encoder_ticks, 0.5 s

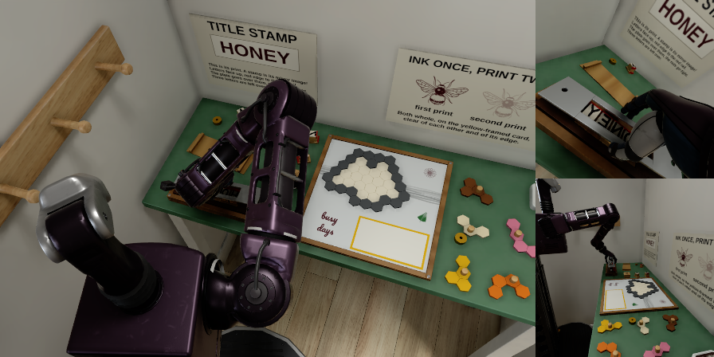R joints 107 11 -130 127 49 -76 147, 423 -2 59, 4 10 -99, 96 -28 1, 48, tips 12 15 104, 20 77 107, 6 73 105, -8 36 47, -18 35 43. Torso joints 675. Base. Camera -140 -249 980, 54 11 -84, 4 -99 -10
3265,2170,567,3488,2601,1188,3718,48,12,15,104,20,77,107,6,73,105,-8,36,47,-18,35,43,675,0,0,2048

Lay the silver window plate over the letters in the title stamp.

3275,2132,569,3455,2671,1180,3688,33,13,26,103,20,77,107,5,63,104,-9,35,47,-18,35,43,674,0,0,2048
